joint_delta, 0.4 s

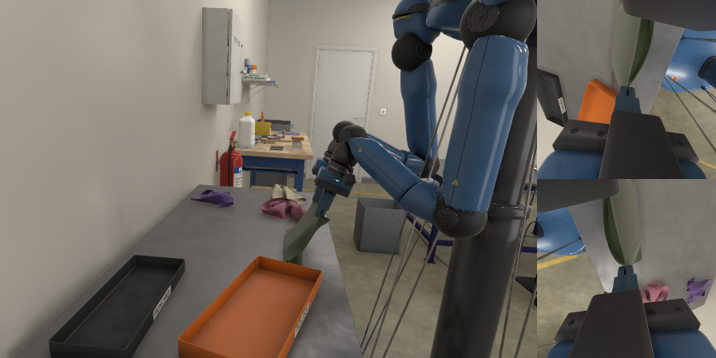R joints -19 -24 138 -6 -98 -72, 328 -156 151, 30 -1 -95, 95 -2 30, 2. L joints -52 -6 124 -14 -106 -45, 331 -18 152, 30 0 -95, -95 2 -30, 2. Torso joints 800. Base. Camera 442 892 469, 4 -97 -24, -100 -6 5

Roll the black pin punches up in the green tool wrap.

R492482491502512510499 L491490492510504515498 B500500500
